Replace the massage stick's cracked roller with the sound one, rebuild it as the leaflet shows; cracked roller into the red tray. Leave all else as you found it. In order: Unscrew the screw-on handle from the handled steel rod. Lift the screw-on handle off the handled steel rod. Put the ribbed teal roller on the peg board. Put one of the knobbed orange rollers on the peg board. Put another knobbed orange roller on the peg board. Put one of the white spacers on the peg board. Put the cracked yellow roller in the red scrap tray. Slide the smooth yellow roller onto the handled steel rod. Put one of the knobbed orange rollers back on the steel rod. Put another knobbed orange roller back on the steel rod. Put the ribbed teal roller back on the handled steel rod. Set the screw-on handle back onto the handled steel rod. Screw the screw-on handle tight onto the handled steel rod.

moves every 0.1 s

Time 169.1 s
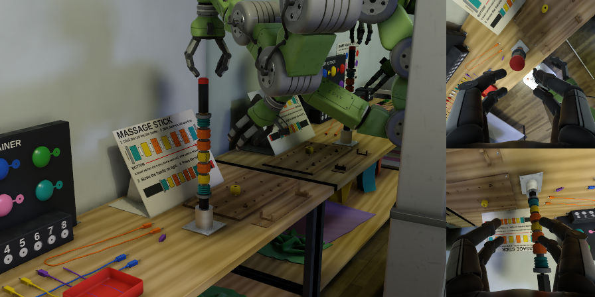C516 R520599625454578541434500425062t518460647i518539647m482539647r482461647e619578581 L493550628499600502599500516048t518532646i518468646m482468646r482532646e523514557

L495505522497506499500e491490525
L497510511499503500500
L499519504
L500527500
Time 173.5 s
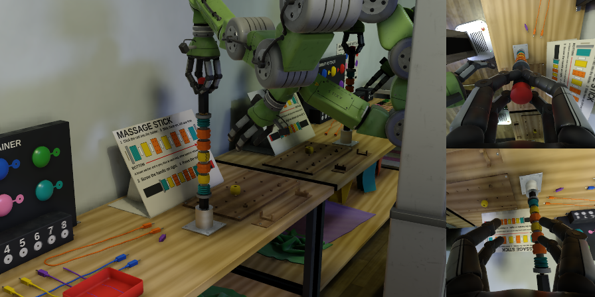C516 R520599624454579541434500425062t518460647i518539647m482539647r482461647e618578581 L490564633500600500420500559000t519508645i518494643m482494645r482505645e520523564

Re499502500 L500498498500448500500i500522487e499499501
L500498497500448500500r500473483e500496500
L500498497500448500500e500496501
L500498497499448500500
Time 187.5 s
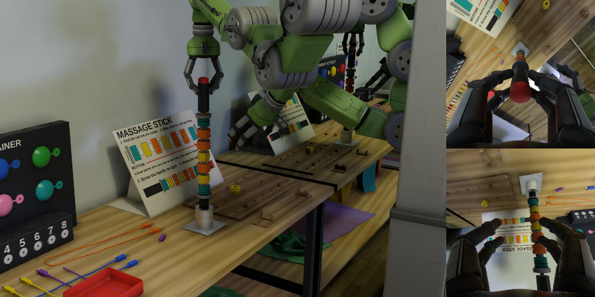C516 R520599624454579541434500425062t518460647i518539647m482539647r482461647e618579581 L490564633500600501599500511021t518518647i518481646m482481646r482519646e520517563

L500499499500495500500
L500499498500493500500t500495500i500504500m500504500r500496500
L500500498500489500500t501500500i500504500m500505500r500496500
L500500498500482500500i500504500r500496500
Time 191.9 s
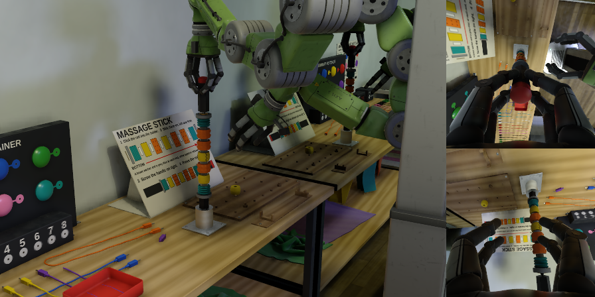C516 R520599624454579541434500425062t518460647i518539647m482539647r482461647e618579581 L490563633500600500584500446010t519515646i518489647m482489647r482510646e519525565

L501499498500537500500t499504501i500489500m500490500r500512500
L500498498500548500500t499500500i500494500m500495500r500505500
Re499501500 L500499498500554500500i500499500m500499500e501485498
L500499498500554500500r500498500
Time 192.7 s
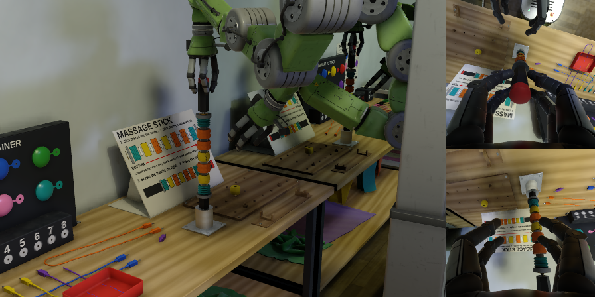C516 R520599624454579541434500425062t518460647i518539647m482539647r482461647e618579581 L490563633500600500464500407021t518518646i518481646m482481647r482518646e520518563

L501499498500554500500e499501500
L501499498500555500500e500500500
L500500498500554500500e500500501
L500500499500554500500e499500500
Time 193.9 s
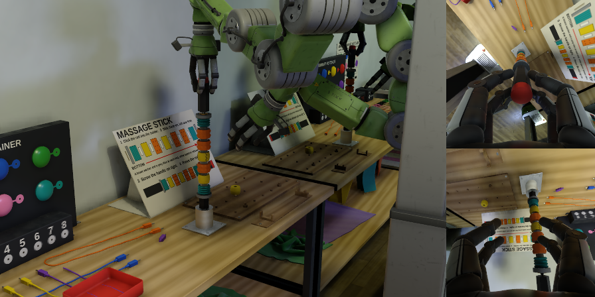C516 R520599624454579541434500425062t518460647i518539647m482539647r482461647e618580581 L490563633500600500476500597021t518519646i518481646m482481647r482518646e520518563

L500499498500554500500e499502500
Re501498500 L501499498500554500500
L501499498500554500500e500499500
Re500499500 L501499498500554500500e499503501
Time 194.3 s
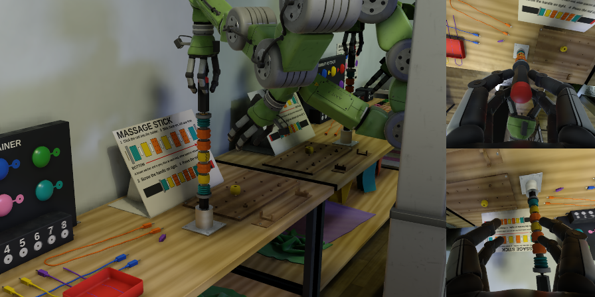C516 R520599624454579541434500425062t518460647i518539647m482539647r482461647e618579581 L490563633500600500554500584021t518519646i518481646m482481647r482518646e520518563

L500500498500554500500
L500498499501552500500e499498499
L501499498501543500500
L500499498500531500500
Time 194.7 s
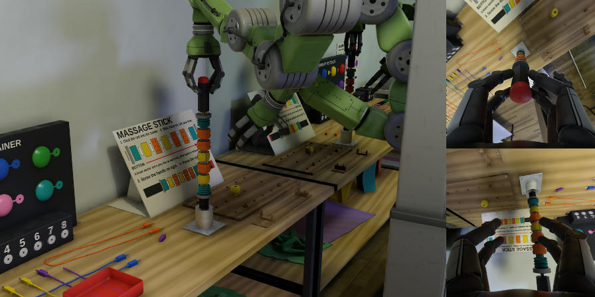C516 R520599624454579541434500425062t518460647i518539647m482539647r482461647e618580581 L490564633500600501597500526021t518519646i518481646m482481647r482518646e520518563

L500499499500516500500
L501500499500505500500
hold
L500499498
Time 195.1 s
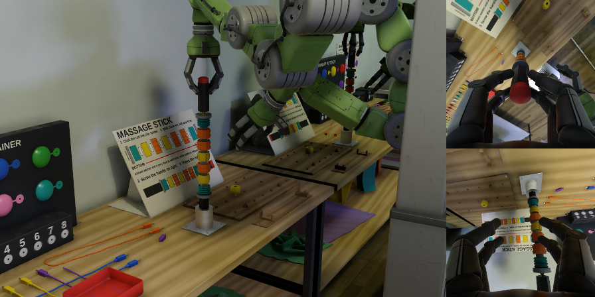C516 R520599624454579541434500425062t518460647i518539647m482539647r482461647e618580581 L490564633500600500599500511021t518519646i518481646m482481647r482518646e520517563

Lt500498500i500502500m500504499r500498500
L500499498500498500500t500496500i500505500m500506499r500495500
L501499498500495500500m500505500
L501499498500492500500t500496500i500505500m500504500r500495500
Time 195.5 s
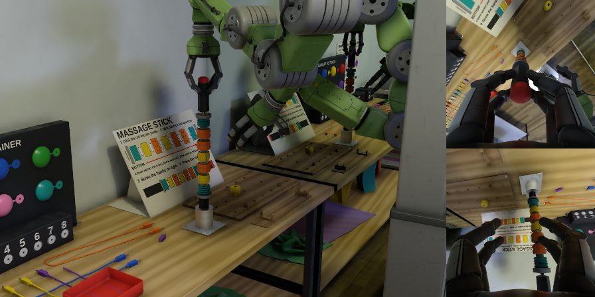C516 R520599624454579541434500425062t518460647i518539647m482539647r482461647e618580581 L490563633500600500599500515015t518516646i518485647m482486646r482515646e520517563

L501499498500489500500t500501500i500505500m500504500r500495500
L500499498500483500500i500505500m500505500r500495500
L500499498500475500500i500502500m500505500r500495500
L500499498501463500500i500499500m500505500r500495500
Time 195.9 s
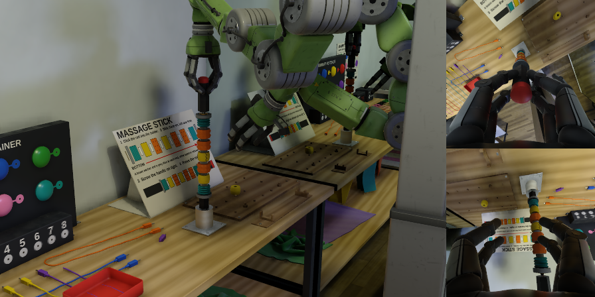C516 R520599624454579541434500425062t518460647i518539647m482539647r482461647e618580581 L490563633500600500589500546011t518517646i518489647m482491647r482509647e520518563

L501500498501452500500m500505500r500501500
L501500498500447500500t500497499i500505498m500504498r500496498
L501499499500446500500t500493497i500512495m500510495r500490495
L501499499500446500500t500489496i500517493m500515492r500484493e499502503
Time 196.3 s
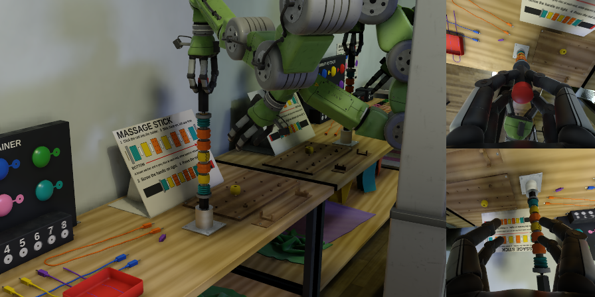C516 R520599624454579541434500425062t518460647i518539647m482539647r482461647e618580581 L490564632500600500531500595006t518514645i518492646m482494646r482507646e520523564

L501499499500446500500i500516493m500515492r500485493e500497502
L500499499500446500500m500516492r500485493e500497502
L500498499500446500500e499499502
L500498499500446500500r500485493e499499501
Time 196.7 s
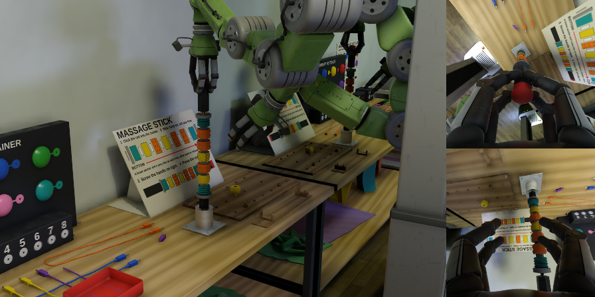C516 R520599624454579541434500425062t518460647i518539647m482539647r482461647e618579581 L490564633500600500453500588002t518512645i518494645m482494646r482506646e520523564

L499498499500446500500t500493497i500513494m500516492e500498501
L499498498500446500500e500498501
L499498498500446501500e499499501
L499499498500446501500e499499502
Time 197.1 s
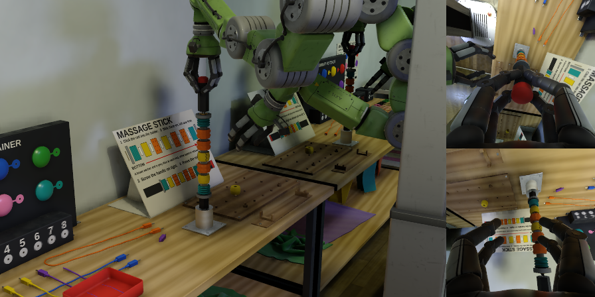C516 R520599624454579541434500425062t518460647i518539647m482539647r482461647e618579581 L491564633500600500404500527002t519512645i518494645m482494646r482506646e520522565

L499499498500446500500e499499502
L499498497500445500500e499498501
L499498497500446500500e499498501
L499499497500446500500e499499500
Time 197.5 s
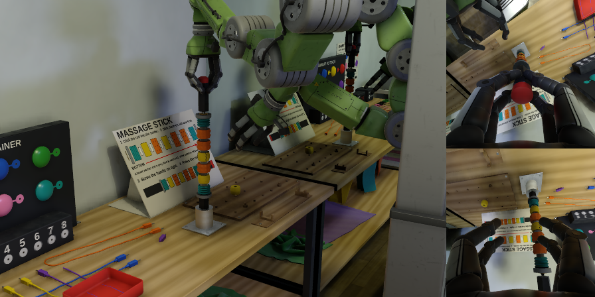C516 R520599625454579541434500425062t518460647i518539647m482539647r482461647e618579581 L490563633500600500414500449002t519512645i518494645m482494646r482506646e519522565

L499499496500446500500t500493498e499500501
L500499496500446500500e499500501
L500499496500445500500m500516492e499499500
L500499496500446500500e499500500
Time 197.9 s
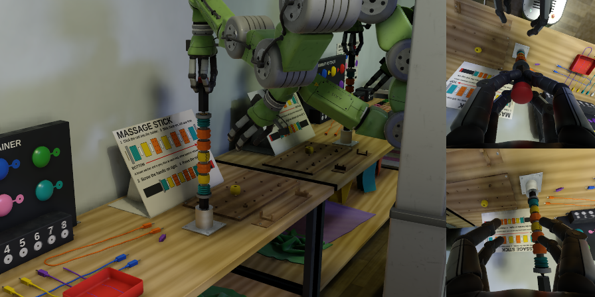C516 R520599624454579541434500425062t518460647i518539647m482539647r482461647e618579581 L490563633500600500477500403001t519511645i518494645m482494646r482506646e519522564

L501499496500446500500e499501500
L501499496500446500500i500514493e500500500
L501499497500446500500e500500500
L501499497500446500500
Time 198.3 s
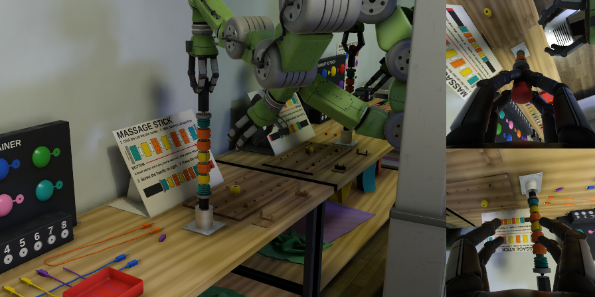C516 R520599624454579541434500425062t518460647i518539647m482539647r482461647e618579581 L490563633500600500546500411001t519511645i518494645m482494646r482506646e519522564

L502499497500448500500i500515493m500517492r500484492
L502499497500457500500e499506503
L502499497500469500500
L502499497500483500500
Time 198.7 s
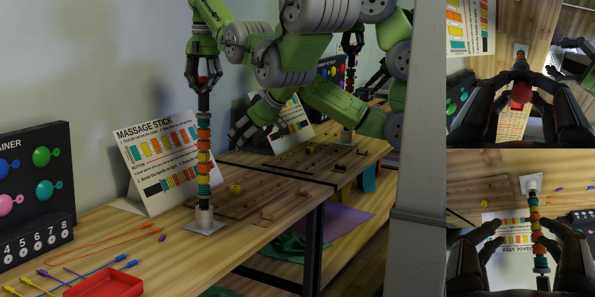C516 R520599624454579541434500425062t518460647i518539647m482539647r482461647e618579581 L490563633500600500591500458001t519511645i518494645m482494646r482506646e519525565

hold
hold
L501499498500500500500
hold
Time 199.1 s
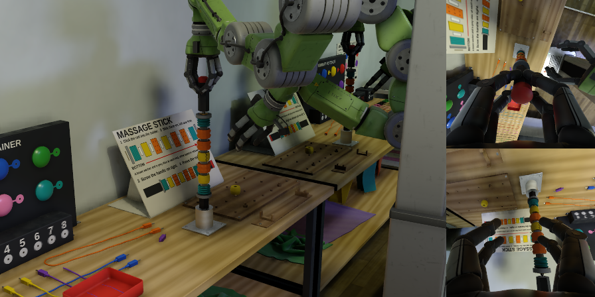C516 R520599624454579541434500425062t518460647i518539647m482539647r482461647e618579581 L490563633500600500592500461001t519511645i518494645m482494646r482506646e519526565

hold
hold
L502499498500502500500i501512495m501515493r501486494
L502499498500504500500t500497499i500505498m500506497r500494497
L502499497500504500500t500501500i500500499m500499500r500500499
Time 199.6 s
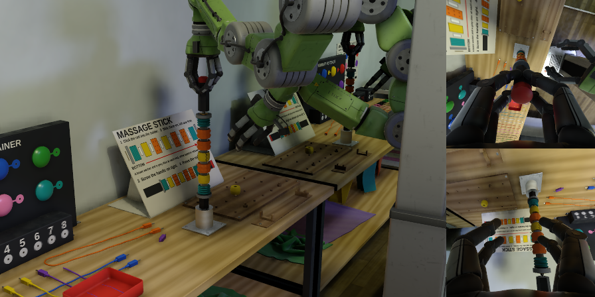C516 R520599624454579541434500425062t518460647i518539647m482539647r482461647e618579581 L490563633500600500591500458001t519511645i518493646m482494646r482506646e519525565

L502499498500504500500i500499500m500499500r500501500
L501499498500505500500t500502500i500499500m500499500r500502500
L501499498500507500500t500503500i500499500m500498500r500502500
L501500498500515500500t500505500i500496500m500495500r500505500
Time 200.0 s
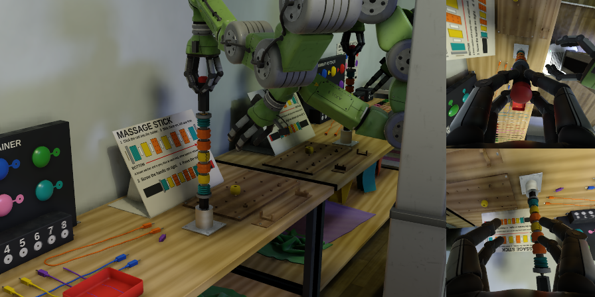C516 R520599624454579541434500425062t518460647i518539647m482539647r482461647e618579581 L490563633500600500588500453006t519513645i518491646m482492647r482508646e519525565

L501500498500525500500t500506501i500491500m500488500r500511500
L501499498500537500500i500490500r500513500
L500499498500548500500t499501501i500493500m500494500r500508501
L500499498500553500500i500498500m500499500r500502500
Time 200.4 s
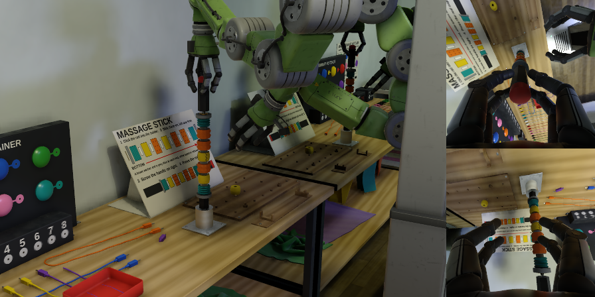C516 R520599624454579541434500425062t518460647i518539647m482539647r482461647e618579581 L490563633500600500560500420021t519519646i518482646m482481647r482519646e519523565

Re499501500 L500499498500554500500r500499500e500485497
L500499499500554500500
L501499499500554500500e500493499
L501499498500554500500e499500500
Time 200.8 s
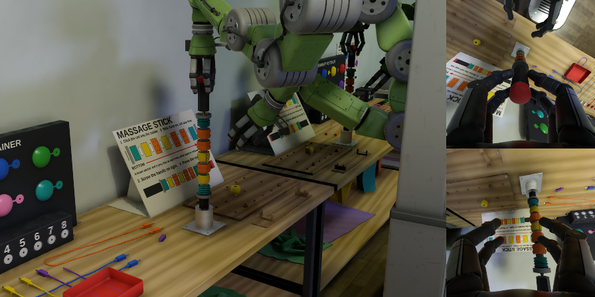C516 R520599624454579541434500425062t518460647i518539647m482539647r482461647e618580581 L490563633500600500473500404021t518518647i518481646m482481647r482519646e520518564

L501499498500554499500e499501500
L500499498500554500500e499500500
L500499498500554500500e500500500
L501499498500554500500e500500500
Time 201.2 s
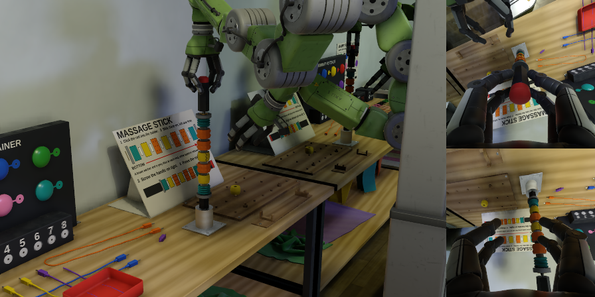C516 R520599624454579541434500425062t518460647i518539647m482539647r482461647e618580581 L490563633500600499412500453021t518518647i518481646m482482647r482519646e520518564

L500499499500554500500e500500500
L500499499500554500500e500501500
L501499498500554500500e500500499
L501499498500554500500e500499499
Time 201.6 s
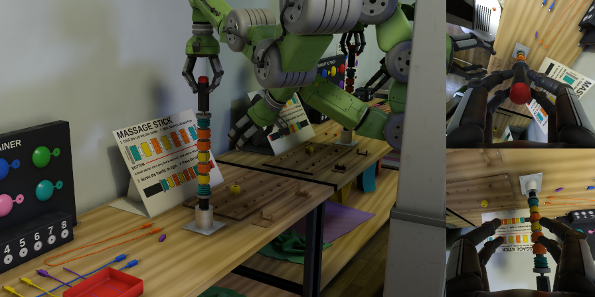C516 R520599624454579541434500425062t518460647i518539647m482539647r482461647e618580581 L490563633500600499405500531021t518518647i518481646m482482647r482519646e520518564

L501499498500554500500e500500499
L500500498500555500500e500501500
L500499499501554500500e500501500
L501499499501554500500e500501500
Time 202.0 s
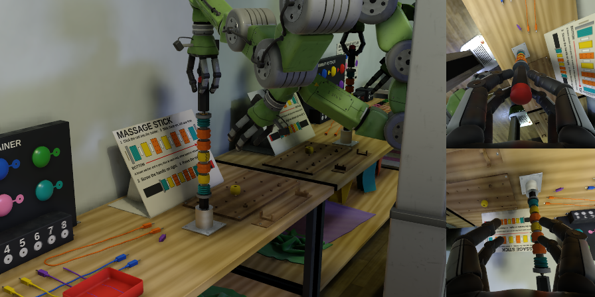C516 R520599624454579541434500425062t518460647i518539647m482539647r482461647e618580581 L490563633500600500457500590021t518518647i518481646m482482647r482519646e520518564

L501499498500554500500e500500499
L501499498500554500500e500500499
L500499498500554500500e499500499
L500499498500554500500e499501499
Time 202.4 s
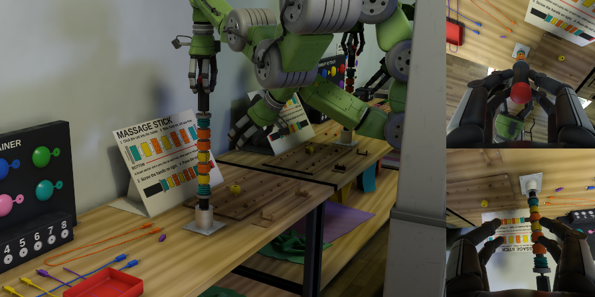C516 R520599624454579541434500425062t518460647i518539647m482539647r482461647e618580581 L490563633500600500536500593021t518518647i518481646m482482647r482519646e520518563

L500499498500554500500e499501499
L501499499501554500500e500500500
L501499499501553500500e500499500
L501499498500543500500
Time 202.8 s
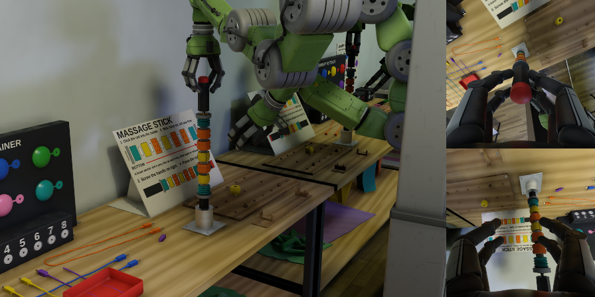C516 R520599624454579541434500425062t518460647i518539647m482539647r482461647e618579581 L490563633500600501592500539021t518518647i518481646m482482647r482519646e520518563

L500499498500531500500
L500499498500516500500e499499501
L500499498500505500500
hold
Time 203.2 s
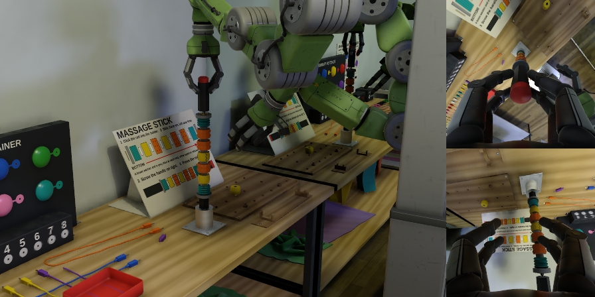C516 R520599624454579541434500425062t518460647i518539647m482539647r482461647e618580581 L490563633500600500599500511021t518518647i518481646m482482647r482519646e520517563

hold
L501500498500498500500t500497500i500502500m500503500r500498500
L501500498500495500500t500495500i500504500m500505500r500496500
L501499498500492500500t500495500m500505500
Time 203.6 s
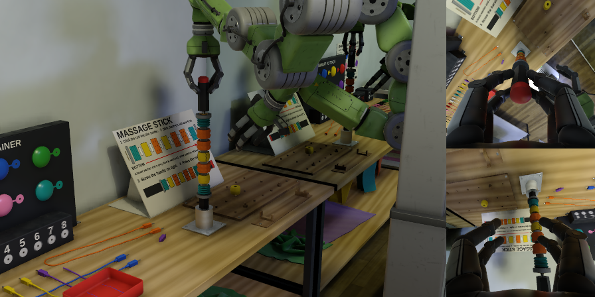C516 R520599624454579541434500425062t518460647i518539647m482539647r482461647e618580581 L490563633500600500599500513018t518516647i518482646m482483647r482518646e520518563

L500499498500489500500t500501500i500504500m500505500r500496500
L500499498500483500500t500501500i500504501m500505500r500496501
L500499498500475500500i500504501m500505500r500496501
L500499499501463500500i500505500m500505500r500495500
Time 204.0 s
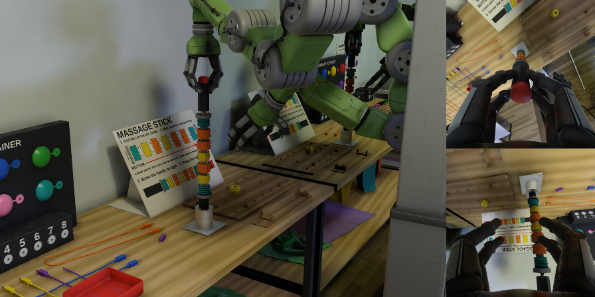C516 R520599624454579541434500425062t518460647i518539647m482539647r482461647e618580581 L490563633500600500594500534013t518516647i518487647m482489647r482514647e520519564

L501499499500452500500i500506500m500505500r500494500
L501499498500447500500i500506500m500501500r500494500
L501499499500446500500i500506500r500494500e500504501
L501500499500446500500t500496498i500505497m500507497r500494497
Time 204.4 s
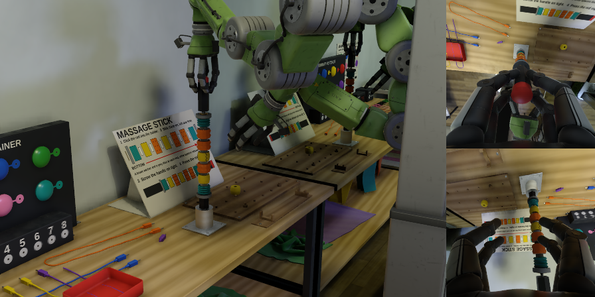C516 R520599624454579541434500425062t518460647i518539647m482539647r482461647e618580581 L490563633500600500549500587008t518516647i518491648m482491648r482509648e519522564

L501500499500446500500t500492497i500510494m500513494r500489494e500500502
Re500499500 L500500499500446500500t500489495i500516491m500518491r500484491e500496500
L500499499500446500500t500490496i500516491m500518491r500483491e500497501
L500498498500446501500i500515493e500500502
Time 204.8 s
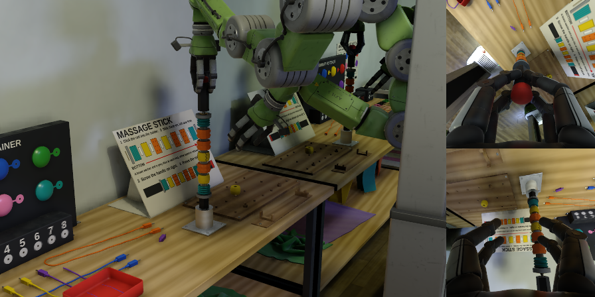C516 R520599624454579541434500425062t518460647i518539647m482539647r482461647e618579581 L490563633500600500462500592001t518511645i518494645m482493646r482507646e519522565

L500498499500446501500e500499501
L500498499500446500500e499498501
L499498498500446500500e499498502
L499498498500446500500e499499501
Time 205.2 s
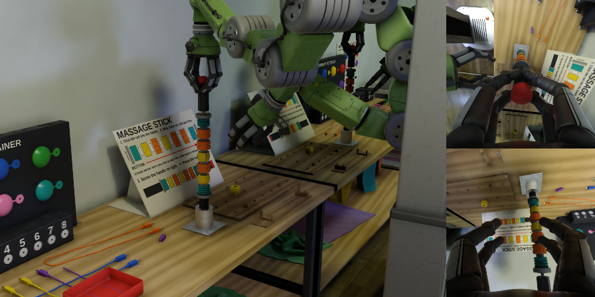C516 R520599624454579541434500425062t518460647i518539647m482539647r482461647e618579581 L490563633500600499407500536000t519511645i518494646m482493646r482507646e519522565

L499498498500446500500r500486493e499499500
L499498498500445500500e499499500
L499498497500446501500e500499501
L499498497500446501500e500499501
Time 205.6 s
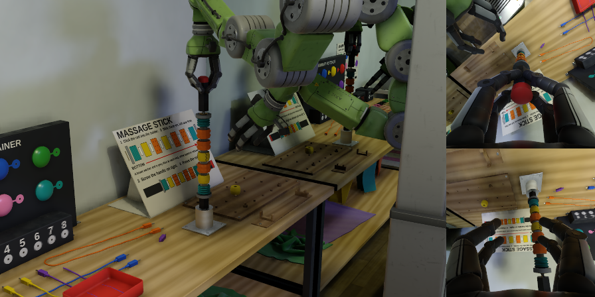C516 R520599624454579541434500425062t518460647i518539647m482539647r482461647e618580581 L490563633500600499409500458000t519511645i518494646m482493646r482507646e519522565

L500498497500446500500e499499501
L500498497500446500500e499499500
L500498497500445500500e499499501
L500497497500446500500e499498500
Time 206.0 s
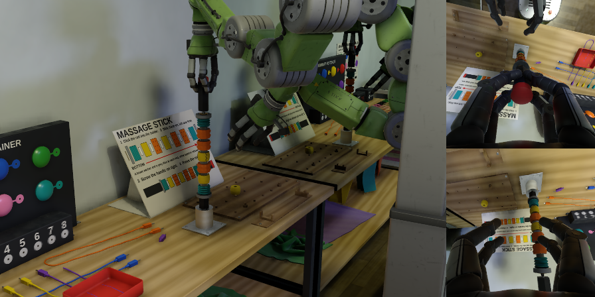C516 R520599624454579541434500425062t518460647i518539647m482539647r482461647e618580581 L490563633500600500468500405000t519511645i518494646m482493646r482507646e519522565

L500497497500446500500e499499500
L501497497500446500500e500499500
L501496496500446500500e500499500
L501496497500446500500e499501500
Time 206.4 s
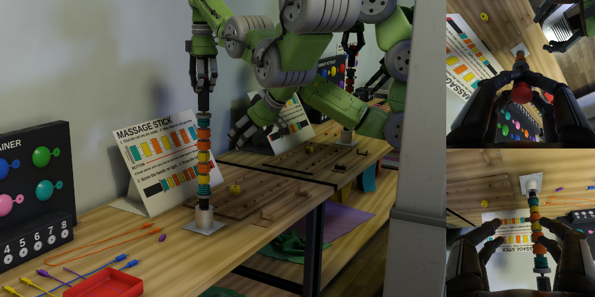C516 R520599624454579541434500425062t518460647i518539647m482539647r482461647e618579581 L490563633501600500546499411000t519511645i518494646m482493646r482507646e519522565

L501496497500448501500
L501495497500457501500
L501495497501469500500
L502495497501483500500
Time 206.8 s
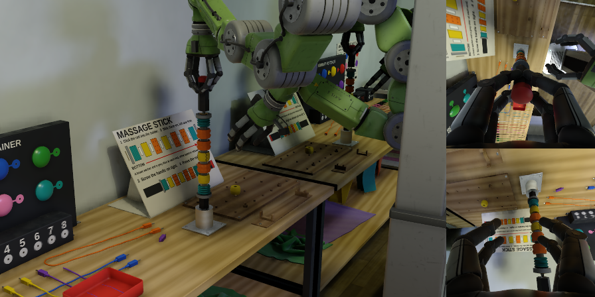C516 R520599624454579541434500425062t518460647i518539647m482539647r482461647e618580581 L490563633500600500590500455000t519511645i518494646m482493646r482507646e519525565

hold
hold
L501498497500500500500
hold
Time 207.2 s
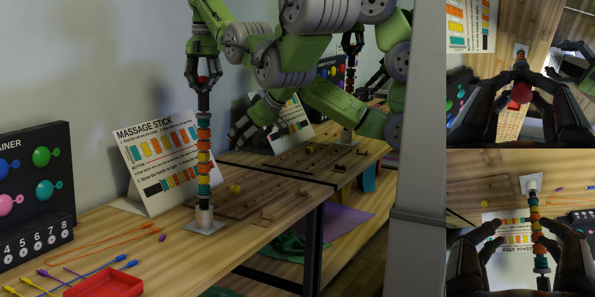C516 R520599624454579541434500425062t518460647i518539647m482539647r482461647e618580581 L490563633500600500592500461000t519511645i518494646m482493646r482507646e519526565

L502498497
hold
Lt500493497i500511495m500515493r500488494
L501497497500502500500t500497499i500505498m500506497r500495498
L502496498500504500500t500501500i500499500m500499500r500501500
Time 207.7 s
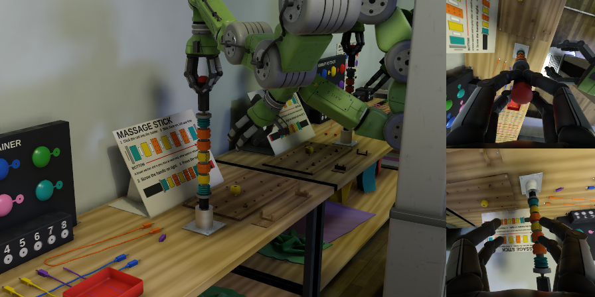C516 R520599624454579541434500425062t518460647i518539647m482539647r482461647e618580581 L490563633500600500592500461001t519511645i518494646m482493646r482507646e519526565

L502496498501504500500m500499500r500501500
L501496498501504500500t500502500i500499500m500499500r500501500
L501497498500505500500t500503500i500499499m500498499r500502499
L501498498500507500500t500505500i500496499m500496499r500505499
